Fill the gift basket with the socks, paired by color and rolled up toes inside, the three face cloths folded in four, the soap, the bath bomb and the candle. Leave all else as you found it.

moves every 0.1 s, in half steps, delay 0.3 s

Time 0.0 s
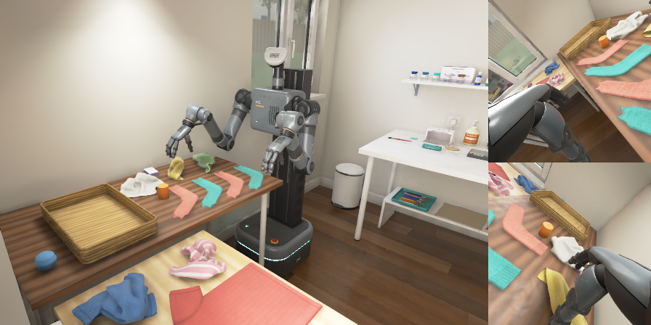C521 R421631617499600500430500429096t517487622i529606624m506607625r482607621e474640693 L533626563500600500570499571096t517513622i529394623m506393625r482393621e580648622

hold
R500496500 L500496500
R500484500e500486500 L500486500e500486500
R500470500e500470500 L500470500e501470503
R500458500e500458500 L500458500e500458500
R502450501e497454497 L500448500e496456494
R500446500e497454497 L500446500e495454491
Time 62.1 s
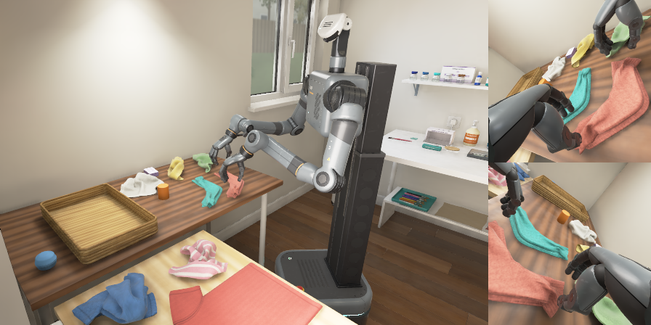C521 R472640620500600500410500457041t517518624i526576624m506576625r485576621e572607672 L489640564500600500599500484041t516482623i526424625m506424625r485424621e576614499

R500496500
hold
hold
R496502505500492500500 L501504498500514500500
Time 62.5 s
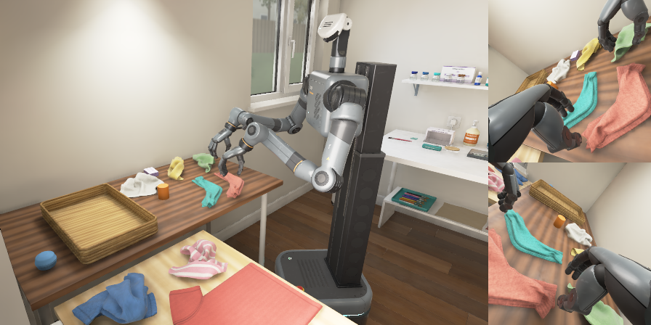C521 R471634621500600500410500457041t517518624i526576624m506576625r485576621e570606673 L488634562500600500599500484041t516482623i526424625m506424625r485424621e575613499

R492502510500486500500 L501508498500528500500
R490500513500484500500 L501510498500534500500
R491498512499484502500 L501508498500536500500
R491498512499484502500 L503508499500536500500
R493500512500484500500 L503508497500534500500
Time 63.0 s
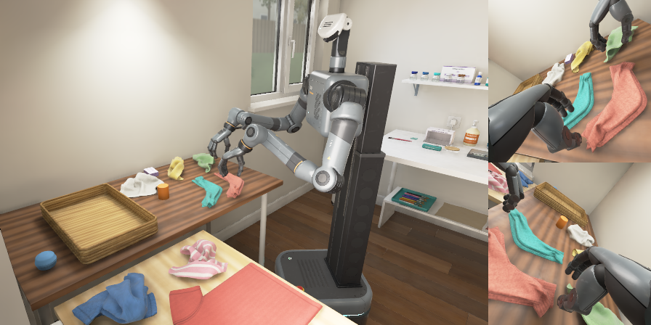C521 R470634622500600500413501451041t517518624i526576624m506576625r485576621e569604674 L489635562500600500596500471041t516482623i526424625m506424625r485424621e575612496

R491500512500484500500 L503508497500534500500
R491500512500484500500 L501508498500534500500
R490500513498484499500 L501510498500534500500
R491500512498484499500r500499500 L501510498502534501500r500501500
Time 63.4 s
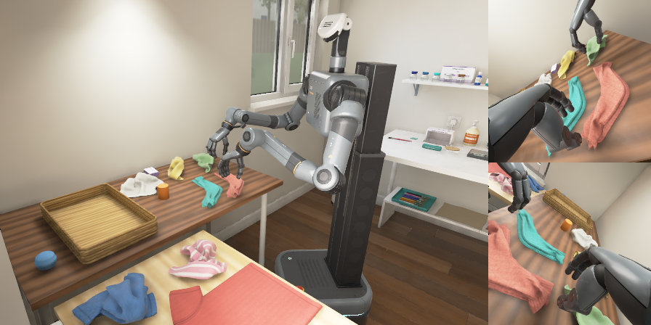C521 R468634625500600500419500441041t517518624i526576624m506576625r485576621e567602677 L489637562500600500585500447041t516482623i526424625m506424625r485424621e573609489

R491500512500484500500 L503508499502534501500
R491500512500484500500 L503508499501534498500
R493500512500484500500 L501510498501534498500
R493500512500484500500 L501510498500534500500
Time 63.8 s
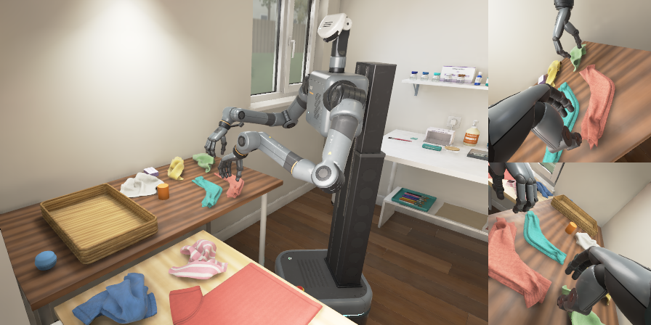C521 R466634627500600500427500432041t517518624i526576624m506576625r485576621e564599679 L489639561499600500568500427041t516482623i526424625m506424625r485424621e571605484

R490500513500484500500 L503508499500534500500
R490500513500484500500t500501500 L503508497500534500500t501499500
R491500512500484500500m500499500 L501508498500536500500i500501500m500501500
R491500512500484500500 L501510498500536500500
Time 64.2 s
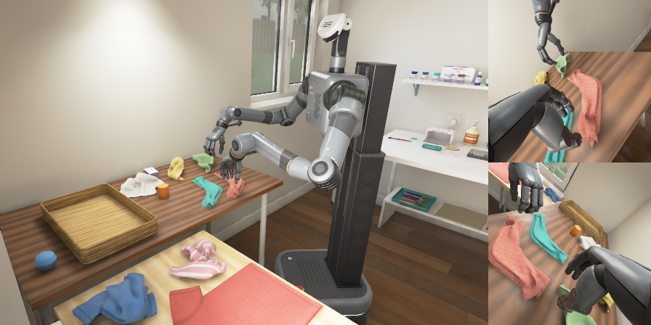C521 R465634630500600500436500423041t517518624i526576624m506576625r485575621e561597680 L490641561500600500547500412042t516482623i526424625m506424625r485425621e566600480

R491500512500484500500 L503508499500534500500
R490500513500482500500 L503510499500532500500
R491502518500478500500 L503516499498530499500
R487506521500472500500 L502522501498526499500
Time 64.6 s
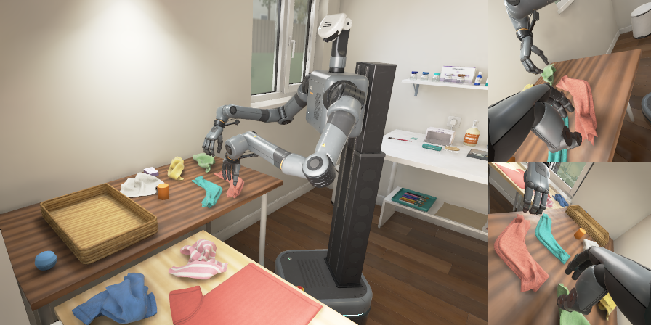C521 R462635633500600500446500416040t517518624i526576624m506575625r485575621e558594681 L490643561500600500522500402040t517482623i526425625m506425625r485425621e561596479

R487508523500470500500 L499524502500524500500
R486508525500470500500 L499526502500522500500
R486506525499470502500 L499526502500522500500
R487506521499472502500 L501524503500520500500
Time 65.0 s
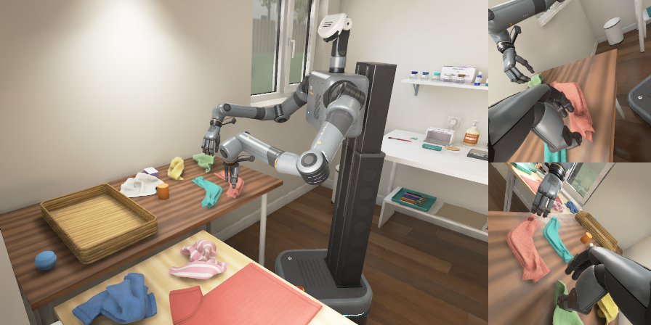C521 R460636637500600500465500406040t517518624i526576624m506575625r485575621e551591680 L491648561500600500498500400040t517482623i526425625m506425625r485425621e555594481

R493504512500482500500 L502514501500514500500
hold
L500500500
hold
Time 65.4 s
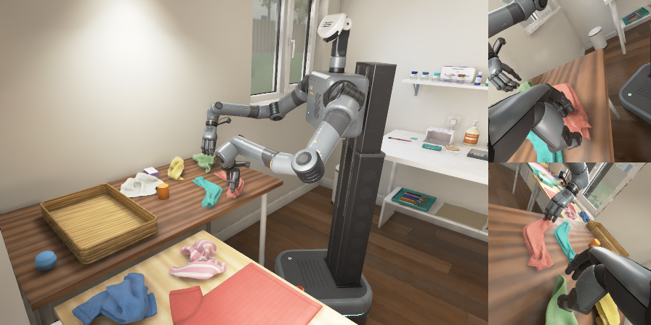C521 R457637641499600499483499402040t517518624i526576624m506575625r485575621e546589678 L491653561500600500484500401040t517482623i526425625m506425625r485425621e553594483

hold
R499500502 L500504500
L500520500
L500530500
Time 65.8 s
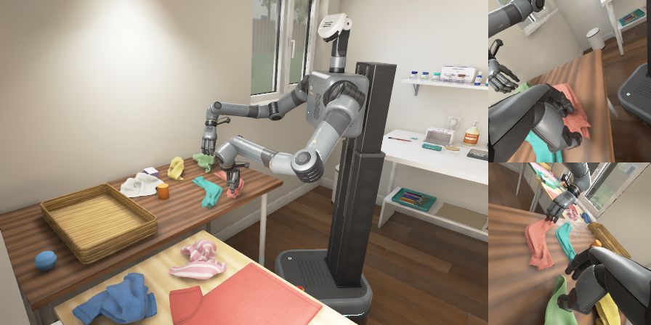C521 R457637641500600500484500401040t517518624i526576624m506575625r485575621e545588678 L491653561500600500483500401040t517482623i526425625m506425625r485425621e552594483

L502522501
L501510498
L501504498
L500502500
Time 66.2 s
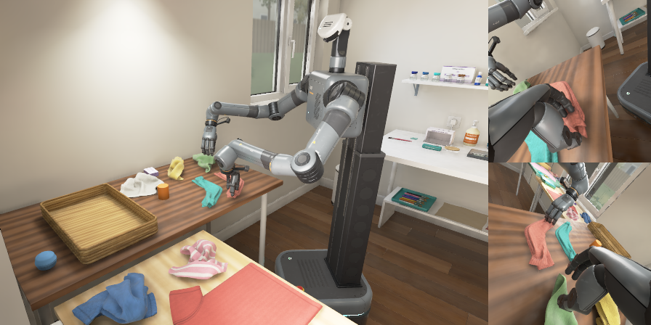C521 R457637642500600500484500401040t517518624i526576624m506575625r485575621e545588678 L490657561500600500484500401040t517482623i526425625m506425625r485425621e552595484

L500502500
L500504500
hold
L500504500
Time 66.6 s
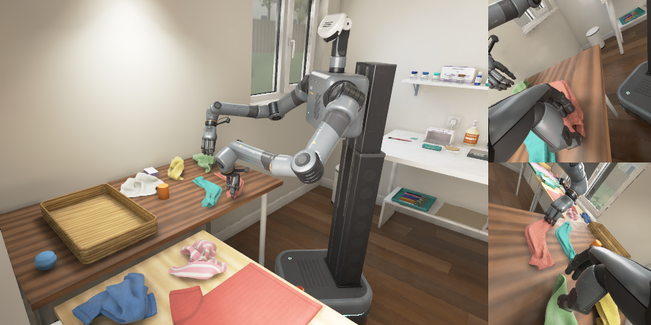C521 R457637642500600500484500401040t517518624i526576624m506575625r485575621e545588678 L491658561500600500484500401040t517482623i526425625m506425625r485425621e553596485

Lm500499500
hold
hold
Li500499500m500499501
L502502501i500501500r500503500
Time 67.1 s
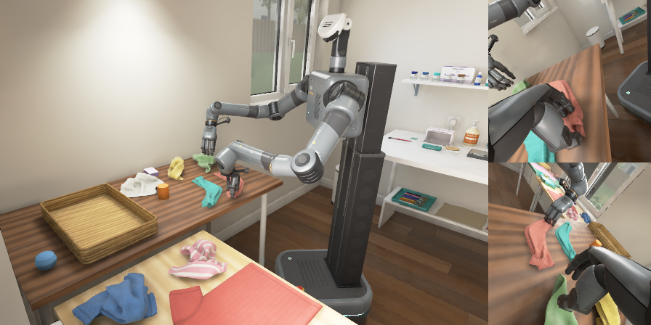C521 R457637642500600500484500401040t517518624i526576624m506575625r485575621e545588678 L490658561500600500483500401040t517482623i526425625m506425624r485425621e553596485

L501504503t500494499i500504499m500501500r501506500
L501504503t501487498i499508499m500503499
L502502505t501481496i499510498m500504499
L502502505t501485497i499509499m500505500r500503500
L500502504t501489498i499507499m500505500r500504500
L500502504t500494499i500505499m500505500r500505500
L500502504t500495499i500505499m500505500r500505500
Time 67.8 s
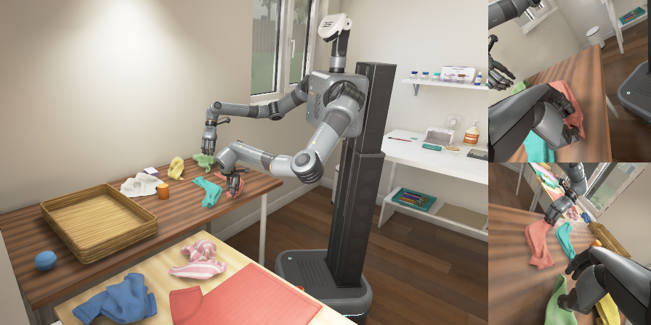C521 R457637642500600500484500401040t517518624i526576624m506575625r485575621e545588678 L491659562500600500484500401023t518470622i525432624m506428623r485430621e553596485

L500502504t500496499i500505499m500504500r500504500
L500502504t500496499i500504500m500504500r500504500
L500504504i500504500m500503500
L500502504t500496499m500503500r500503500
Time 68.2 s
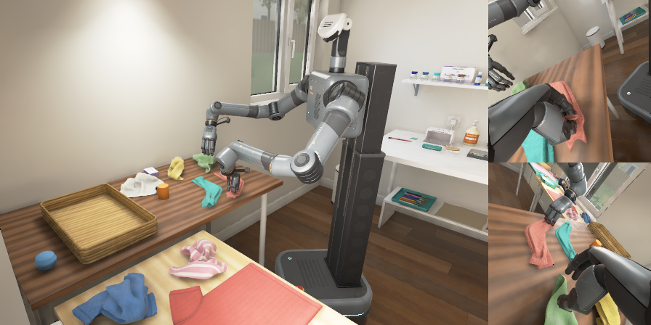C521 R457637642500600500484500401040t517518624i526576624m506575625r485575621e545588678 L491659563500600500483500401006t518459619i525440622m506434623r486435621e552596486

L500502504t500495499i500504499m500503500r500503500
L500504504t501494499i500505499
L500502504t501494498m500502500r500502500
L502502505t501493498i500506498m500502500r500502500
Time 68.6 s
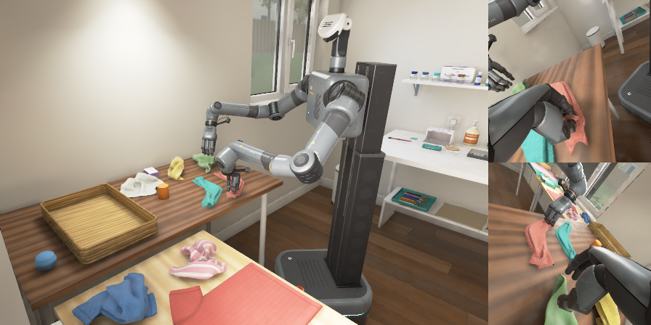C521 R457637642500600500484500401040t517518624i526576624m506575625r485575621e545588678 L491659564500600500483500401001t518458620i524443623m506439623r486439621e552596486

L502504505m500503500r500502500
hold
Lt501492497i499507498r500502500
hold
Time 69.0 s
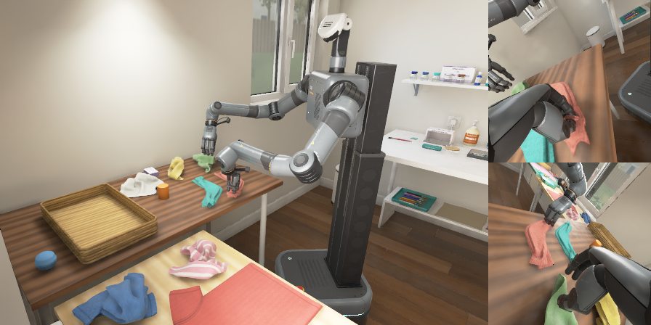C521 R457637642500600500484500401040t517518624i526576624m506575625r485575621e545588678 L491659565499600500483500401000t518458620i524443623m506441622r487443621e552597487

Lm500502500
Lt501491497
Lr500501500
L500502500t501490497i499507498m500502500
L501500498
L501498498t501491497
L501496498t501497499i500504499m500501500r500498500
L499496497501500498500t500507501i500497500m500497500r499493500
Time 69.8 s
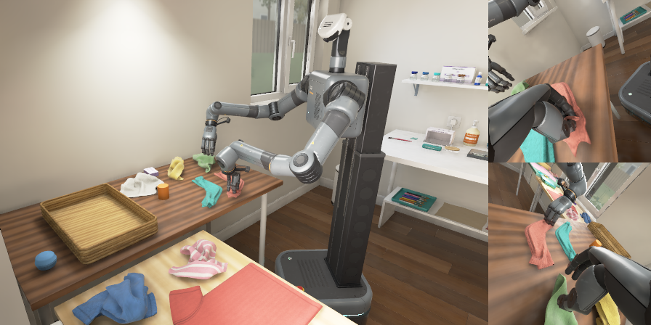C521 R457637642500600500484500401040t517518624i526576624m506575625r485575621e545588678 L491659565499600500483500401000t517458621i524443624m506442623r487445621e552597487

L498496495503500499500t500511502i501494501m500495501r499492500
L498496493504500500500t499512502i501493501m500495501r499493500
L498498493507498498500t499509502i501494501m500495501r500495500
L498498493507500498500t500505501i500496500m500496500r500496500
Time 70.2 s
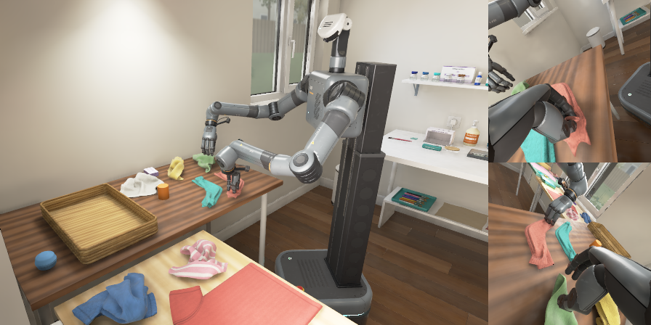C521 R457637642500600500484500401040t517518624i526576624m506575625r485575621e545588678 L491658565500600500483500401003t517461622i524443624m506441624r486442621e552596487

L498498493505500498500t500504500i500496500m500496500r500496500
L497498492505500498500
L497498492507500498500t500504500i500495500m500496500r500496500
L498500495
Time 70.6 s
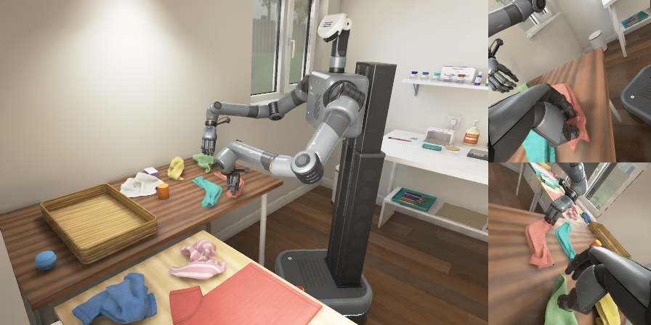C521 R457637642500600500484500401040t517518624i526576624m506575625r485575621e545588678 L491657563501600505484505401020t517472624i525435625m506435625r486435621e553596486

L499504497r500497500
L500506500m500499500
Lt500501500
hold
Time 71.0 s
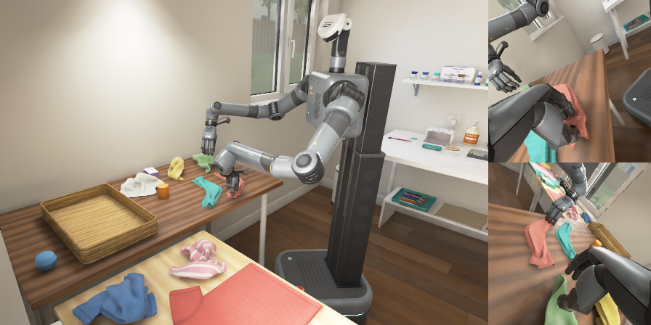C521 R457637642500600500484500401040t517518624i526576624m506575625r485575621e545588678 L490657562502600508484509402028t517475624i526430625m506431625r485431621e553596485

hold
L500502500
L500504500
L500506500
L502508501
L502508501
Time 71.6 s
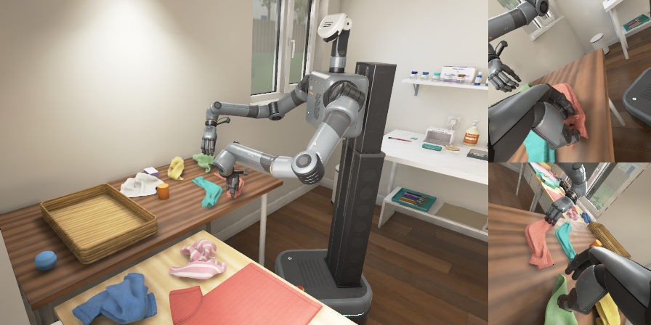C521 R457637642500600500484500401040t517518624i526576624m506575625r485575621e545588678 L490658562502600508484508402030t517476624i526430625m506430625r485429621e553597485

hold
hold
Lm500499500
hold
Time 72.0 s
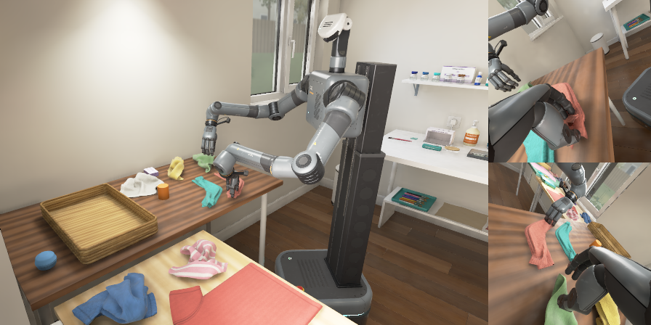C521 R457637642500600500484500401040t517518624i526576624m506575625r485575621e545588678 L490659562502600508484508402030t517477624i526430625m506430624r485429621e553597486

L501506498
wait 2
Lm500499501
Lt500498500i500502500m500501501r500502500
L502506501504500500500t500496499i500503499m500501500r501506500
L504506501506500500500t501490498i500506499m500502499
L504506501506500500500t501484496i499508498m500504498r500505500
L501506503505500498500t501486497
L500504504505500498500t501489497i500506498m500503499
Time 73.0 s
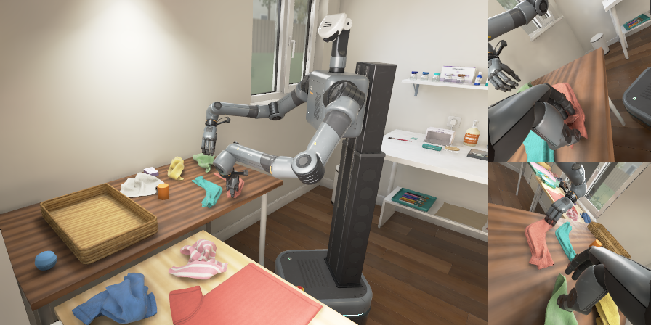C521 R457637642500600500484500401040t517518624i526576624m506575625r485575621e545588678 L490659562502600509484509402029t517476624i526431625m506431625r486432621e553597486

L501500503504500500500t501492498i500505499m500503500r500502500
L501500503504500500500i500505499m500503500r500502500
L501502503504500500500t500496499m500503500r500502500
L501502503504500500500t500495499i500505499m500503500r500503500
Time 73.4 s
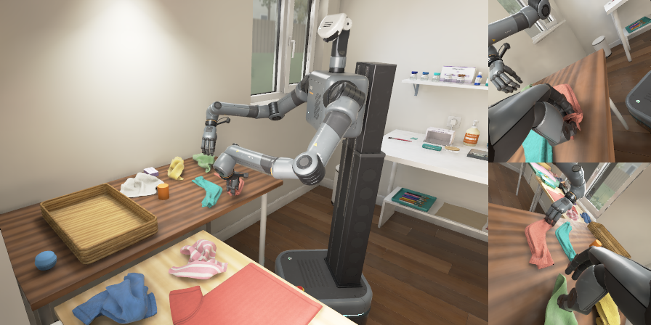C521 R457637642500600500484500401040t517518624i526576624m506575625r485575621e545588678 L491659563502599513484514402006t518460620i525439622m506435623r486437621e554598486

L501500503504500500500m500503500
L500502504504500500500t501494498i500505499r500503500
L500504504505500498500i500506499m500503500
L500502504505500498500t501493498r500502500
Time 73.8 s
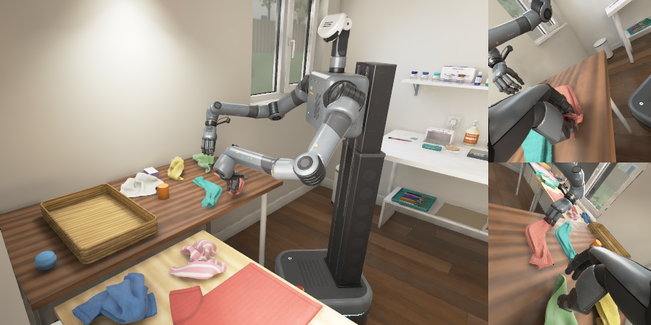C521 R457637642500600500484500401040t517518624i526576624m506575625r485575621e545588678 L491659564502599516484516403002t518458620i525441623m506438623r486439621e555598486

L500502504504500500500m500503500r500502500
Lt501492497i499507498
Lt501491497m500503499r500502500
hold
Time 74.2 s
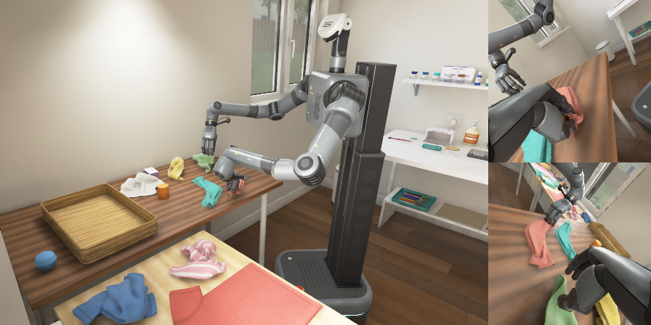C521 R457637642500600500484500401040t517518624i526576624m506575625r485575621e545588678 L491659565503598520484521403000t517458620i525442623m506440623r486442621e555599487

Li499508498
Lm500503499r500501500
Li499508497
L501502503t502490496m500504499r500501500
L502494505488500502500
L502484507475500503500
R500500500 L501480509468500505500
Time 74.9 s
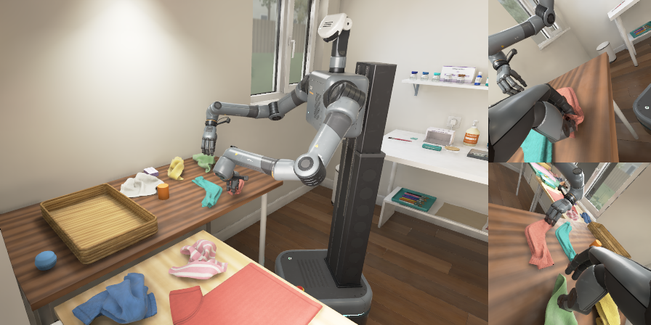C521 R457637642500600500484500401040t517518624i526576624m506575625r485575621e545588678 L491659565503598521484521404000t517458621i524443624m506441623r487445621e555599487

L502482512468500505500
L502484512470500505500i499508497
L502486512470500505500
L502488512470500505500
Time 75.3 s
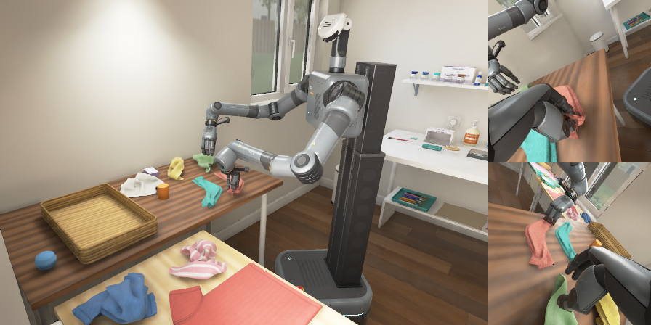C521 R457637642500600500484500401040t517518624i526576624m506575625r485575621e545588678 L491656566500600500484500401000t517458621i524443624m506442623r487445621e551596487

L504488512470500505500
L503490514471500503500r500501500
L503492514471500503500
L502494516470500505500
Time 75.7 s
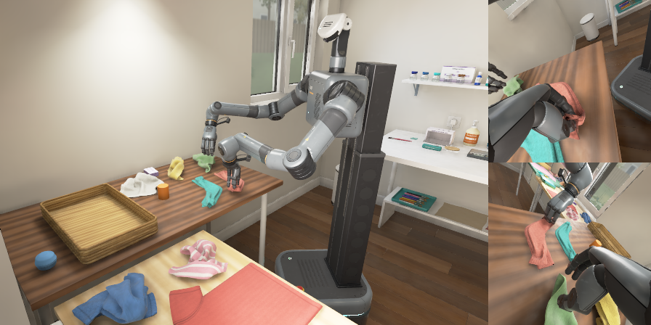C521 R457637642500600500484500401040t517518624i526576624m506575625r485575621e545588678 L491654568497598481484480403000t517458621i524443624m506442623r487445621e547594489

L504496517470500505500
L503498519468500505500
L503498519470500505500
L502500512480500503500
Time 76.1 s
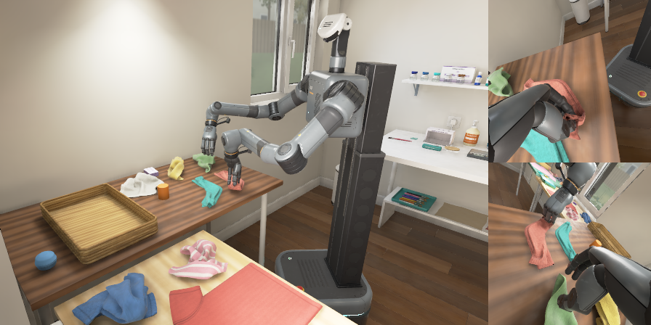C521 R457637642500600500484500401040t517518624i526576624m506575625r485575621e545588678 L492652570493590457486456411000t517458621i524443624m506442623r487446621e539591498

hold
hold
hold
L501500503497500501500
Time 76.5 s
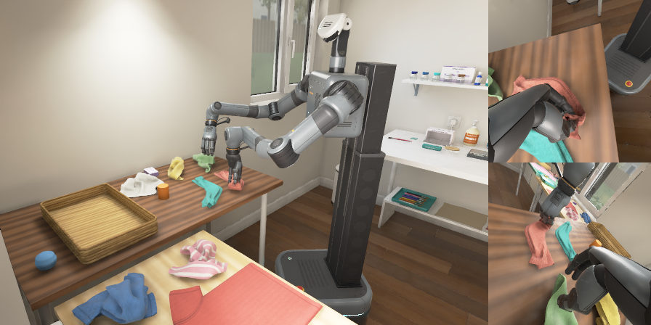C521 R457637642500600500484500401040t517518624i526576624m506575625r485575621e545588678 L492651573492582443487443419000t517458621i524443624m506442623r487446621e535590504

L501500509490500503500
L501502513485502505500
L501502513483502504500
L503502514481500503500
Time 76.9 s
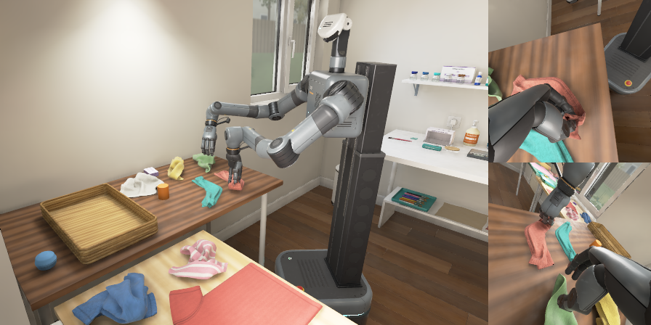C521 R457637642500600500484500401040t517518624i526576624m506575625r485575621e545588678 L492651573491580441487440421000t517458621i524443624m506442623r487446621e534590506

L503504514484500502500
L502506512488500502500
L500506511490500503500
L500506511490500503500
